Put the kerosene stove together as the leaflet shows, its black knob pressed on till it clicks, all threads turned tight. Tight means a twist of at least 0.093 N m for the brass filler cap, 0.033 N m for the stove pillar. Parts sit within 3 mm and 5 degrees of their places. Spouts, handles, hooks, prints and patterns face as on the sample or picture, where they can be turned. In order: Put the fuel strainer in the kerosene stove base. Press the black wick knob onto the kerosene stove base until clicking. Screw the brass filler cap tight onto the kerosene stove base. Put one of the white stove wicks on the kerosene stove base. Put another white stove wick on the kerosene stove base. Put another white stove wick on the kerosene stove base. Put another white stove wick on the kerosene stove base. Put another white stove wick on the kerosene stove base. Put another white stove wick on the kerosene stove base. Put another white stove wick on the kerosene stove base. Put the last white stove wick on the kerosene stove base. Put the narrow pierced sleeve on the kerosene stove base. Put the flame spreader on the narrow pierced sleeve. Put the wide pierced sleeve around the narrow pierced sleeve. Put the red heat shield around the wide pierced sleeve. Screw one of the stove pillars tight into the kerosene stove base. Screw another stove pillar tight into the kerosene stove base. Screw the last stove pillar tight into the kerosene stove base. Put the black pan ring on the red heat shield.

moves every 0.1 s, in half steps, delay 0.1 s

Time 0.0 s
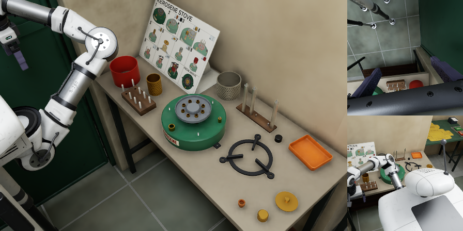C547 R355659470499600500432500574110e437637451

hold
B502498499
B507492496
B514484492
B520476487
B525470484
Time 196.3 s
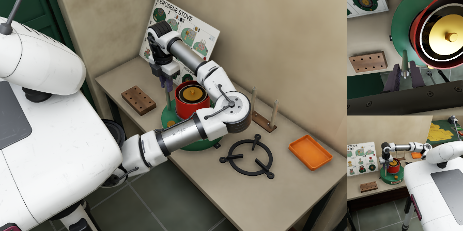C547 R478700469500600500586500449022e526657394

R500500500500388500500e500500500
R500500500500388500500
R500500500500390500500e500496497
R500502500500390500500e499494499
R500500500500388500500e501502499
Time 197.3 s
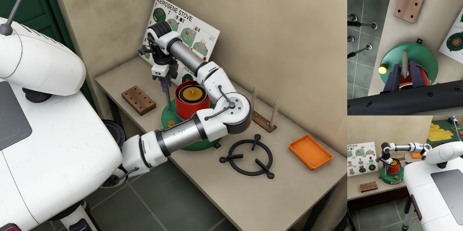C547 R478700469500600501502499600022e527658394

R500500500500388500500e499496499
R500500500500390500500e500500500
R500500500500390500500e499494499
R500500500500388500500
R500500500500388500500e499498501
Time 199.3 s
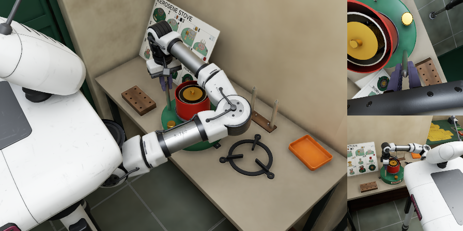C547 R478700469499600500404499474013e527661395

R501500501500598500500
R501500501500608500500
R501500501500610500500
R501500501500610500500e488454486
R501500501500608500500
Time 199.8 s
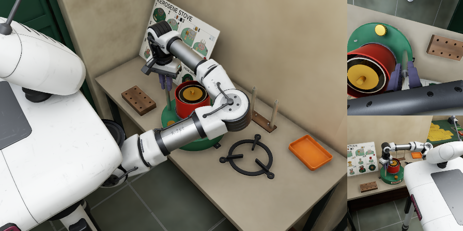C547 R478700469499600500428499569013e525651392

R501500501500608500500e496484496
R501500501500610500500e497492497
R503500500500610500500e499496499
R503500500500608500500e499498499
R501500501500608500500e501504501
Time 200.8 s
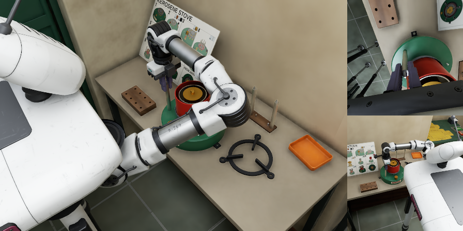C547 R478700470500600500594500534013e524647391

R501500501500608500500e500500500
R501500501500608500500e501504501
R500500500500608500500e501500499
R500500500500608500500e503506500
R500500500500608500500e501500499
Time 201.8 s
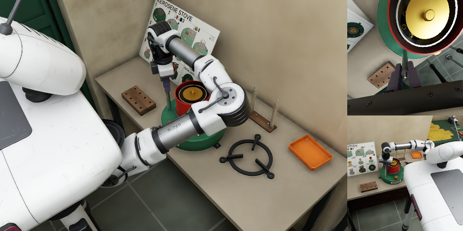C547 R478701470499600500489500401013e524647391

R500500500500590500500e496486496
R501498501500570500500e504510501
R501498501500538500500
R500498500501512499500
hold
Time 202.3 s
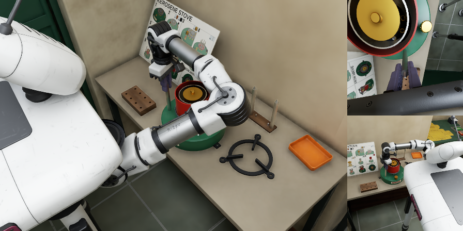C547 R478701469499600500440500420013e524646390

R501498501500500500500
hold
hold
R500498500500500500510
R500498500500500500508
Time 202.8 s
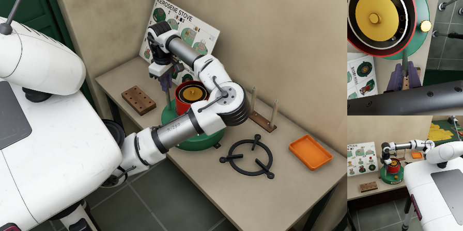C547 R478701470499600500440500420013e524646391

hold
hold
R500500500500496500500
R500502500500472500500
R500502500500446500500
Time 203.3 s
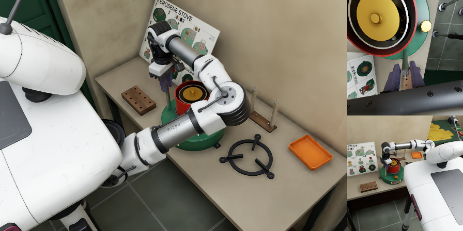C547 R478700470499600500452500412021e524647391

R500500500500420500500e510534510
R500500500501402499500
R500500500500394500500
R500500500500392500500e507540515
R500500500500392500500e504520507
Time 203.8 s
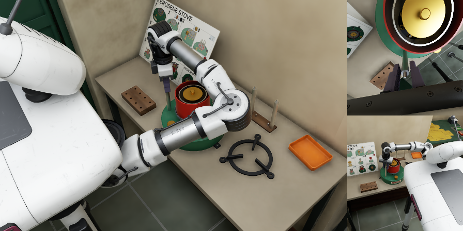C547 R478700470499600500542501409021e526657393

R500502500500394500500e501502499
R500500500500394500500
R500500500500392500500e500500500
R500500500500392500500
R500500500501392499500e500496497
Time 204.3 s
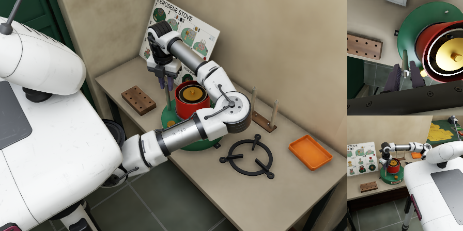C547 R478700469500600500597500477021e527658394

R500500500500392500500e499494499
R500500500500394500500
R500500500500394500500e500500500
R500500500500392500500e499498501
R500498500500392500500e500496497
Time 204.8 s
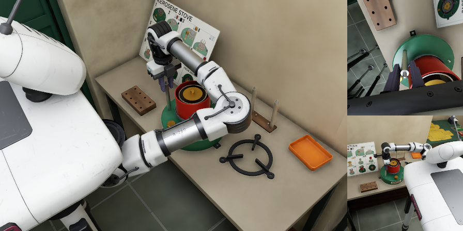C547 R478700470500600500564500577021e527658394

R500500500500396500500e500496497
R500500500500410500500
R500500500500430500500
R500502500500462500500
R500500500500488500500
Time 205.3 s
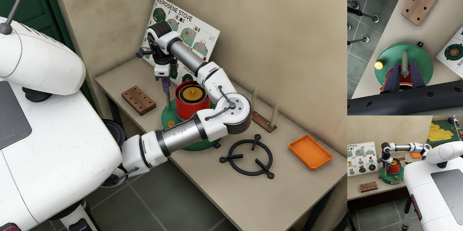C547 R478701470500600500508500600021e527660394

hold
R500500500500500500486
hold
hold
hold
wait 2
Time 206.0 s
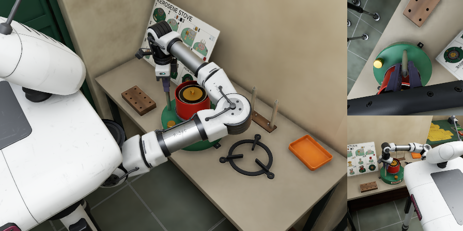C547 R478700469500600500507500600014e527660394

R500500500500504500500
R500500500500526500500
R500500500500554500500
R500500500500580500500
R500500500500598500500
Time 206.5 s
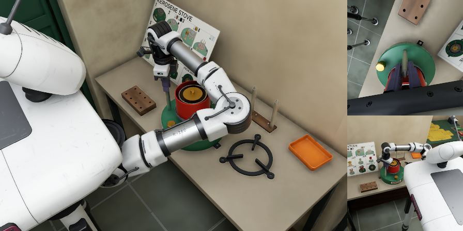C547 R478700469500600500543500590013e526656393

R500500500500604500500
R500500500500606500500
R500500500500606500500
R501500501500606500500e496486496
R501500501500610500500e497492497
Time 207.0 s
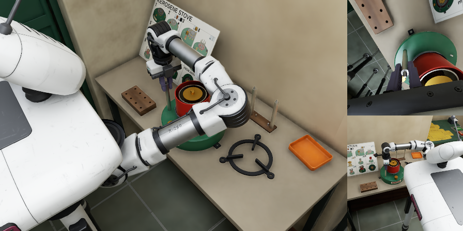C547 R478701469500600500597500525015e524648391

R501500501501610499500e501506501
R500500500500608500500e501500499
R501500501500608500500e501504501
R501500499500610500500e499498499
R500500500500608500500e500500500
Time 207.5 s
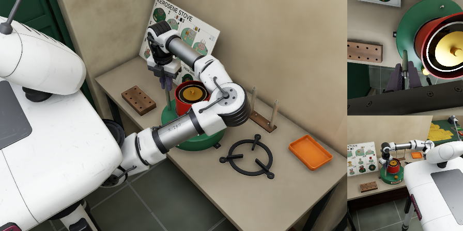C547 R478701470500600500573501432014e524648391

R499500499500610500500e499496499
R500500500500610500500e501502501
R500500500500608500500e501504501
R501500501500606500500
R500500500500592500500
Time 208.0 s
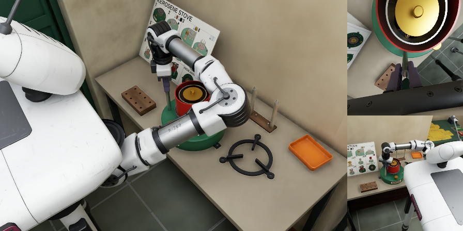C547 R478701469500600500482500402014e524647391

R500500500500570500500
R499500501500540500500
R500500500501516501500
hold
hold
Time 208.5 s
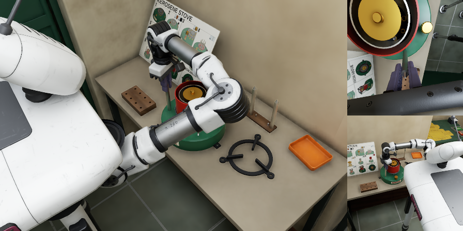C547 R478701469500600500443500418014e522642389

R499500501500502500512
hold
hold
hold
R500500500
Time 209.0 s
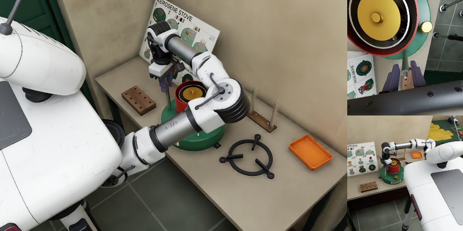C547 R478700470500600500443500418026e522642390

hold
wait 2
R500488500
R500472500
R500450500e497494500
R503438500500498500500e500500503
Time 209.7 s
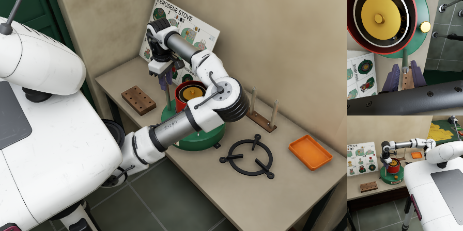C547 R478694470500600500443500418026e521641389

R514450500500488500500e501502499
R525470500500476500500e504508496
R541488501500460500500
R559500502500446500500
R574508501500432500500
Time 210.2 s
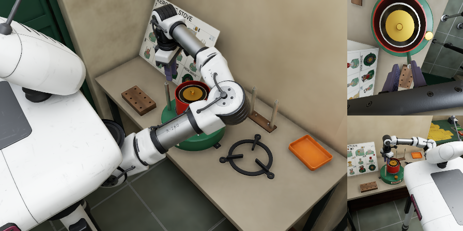C547 R487687470499600500469500405026e524645388

R583510500500422500500
R586510500500416500500
R588512501501414499500e507514479
R588510501501414499500e502498477
R589508500500416497500e503504486
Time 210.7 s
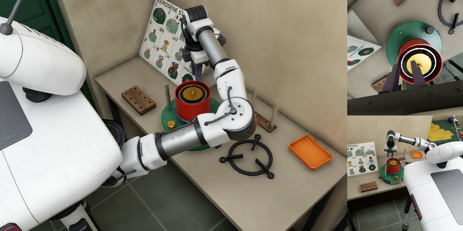C547 R510690470499600501544501410026e527653383

R589510500500416497500e501500487
R588510501500414500500e501504493
R588508501500414500500
R588510501501414499500e501504501
R588510501501414499500e499496504
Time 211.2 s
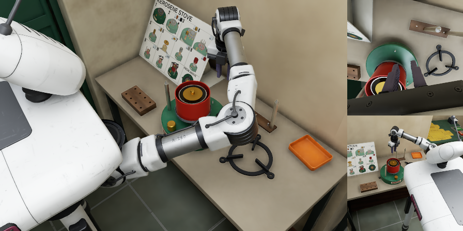C547 R537693470499600501597501476026e528655382

R586508500501416499500e502510510
R581510500500422500500
R574510501500428500500
R558510500501442499500
R541510501500458497500
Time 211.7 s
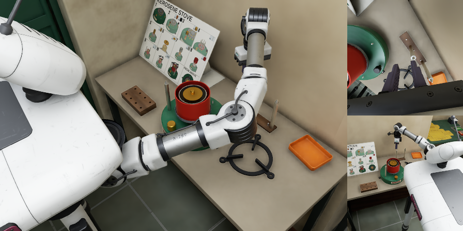C547 R555695470499600501594501535026e528658386

R524516501500476497500
R510520501500490500500
R503516500500496500500
hold
hold
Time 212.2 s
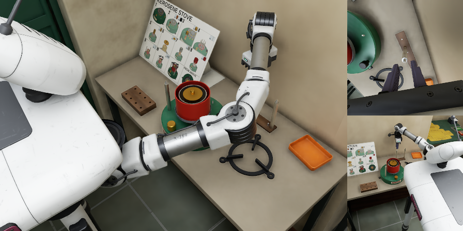C547 R559698470500600501589500546026e528660387

hold
R499510499
R500522497
R500534497
R499542499
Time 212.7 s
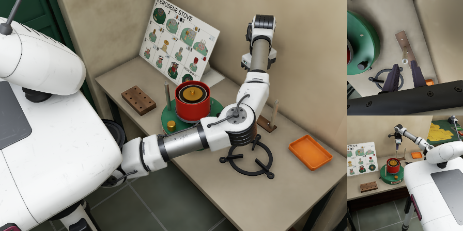C547 R558704470500600501589500546026e529662386

R499546499
R500544500
R500536500
R500526500
R500514500
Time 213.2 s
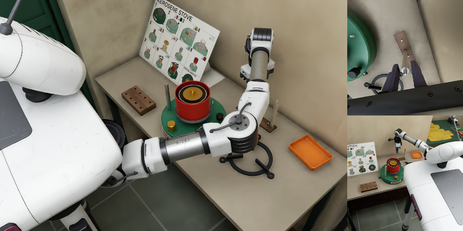C547 R559713470500600501589500546026e530667384

R500506500
hold
R500500500500502500482
hold
R500500500500500500500
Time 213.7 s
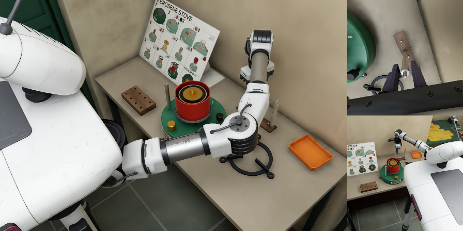C547 R559714470500600501589500545026e530667384

hold
hold
hold
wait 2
R500486500
R499472499500498500500
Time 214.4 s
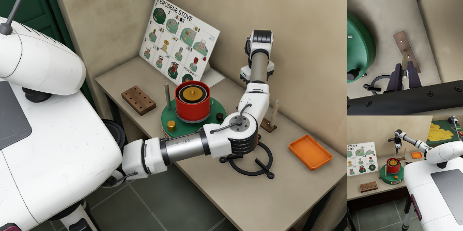C547 R559713470500600501589500545013e530667384

R493456496500490500500
R486448492500478500500
R473448482500458500500
R461452474500438500500e497470466
R453448468500424500500e494460461
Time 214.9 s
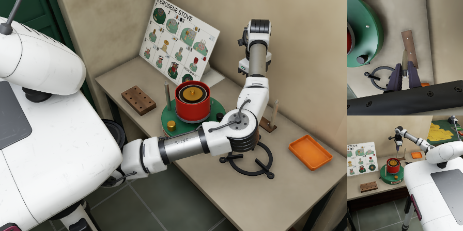C547 R553700466500600501571499570013e529660380

R444444466499418501500e492464459
R443442464499414501500e494474463
R443442464499414501500e487460462
R443442464499414501500e485460464
R443440464500414500500
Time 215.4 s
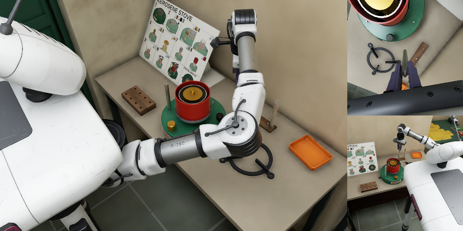C547 R536683456500600501491499600013e526650369

R444440466500412500500
R444442466499412501500e487472473
R441448463499414501500e485470472
R437456462499414501500e492490473
R434474459499414501500e492494468
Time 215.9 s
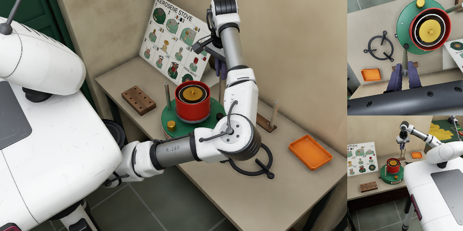C547 R520670445500600501421500561013e524645362

R431490456499414501500e494500463
R433504457500422500500e502518472
R443516464499434501500e510534481
R460536475499452501500e507530481
R476552485500470503500e498514473
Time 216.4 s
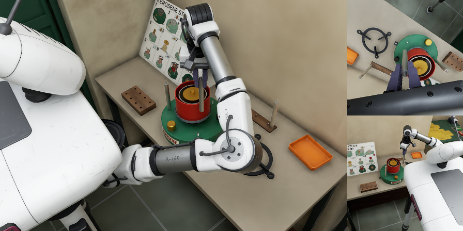C547 R506673436500600500400500508013e524649354

R487562493501486501500e497510475
R494562497500496500500
R500552500
R501536501
R500518500
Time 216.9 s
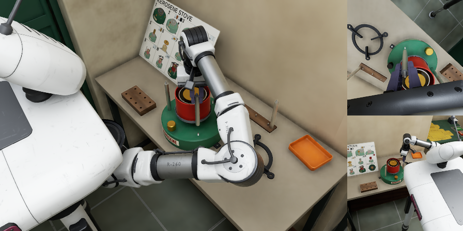C547 R504687436500600500400500502013e524654350

hold
hold
hold
R500512500
R501526501
R501540501
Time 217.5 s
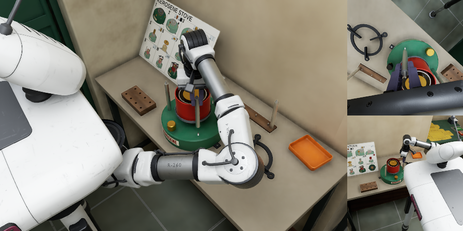C547 R504690435500600500400500502013e525656350

R500544500
R500534500
R500522500
R500516500
R500512500500504500500
